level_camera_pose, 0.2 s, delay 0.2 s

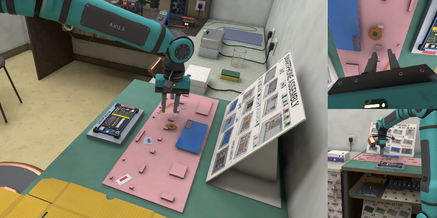R 61 475 721, 0 100 0, -100 0 -2, 30. Camera 523, 5 55 83, 100 -9 0
R515619430500600500400500498030

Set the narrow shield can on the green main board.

R522619435500600500413500451030
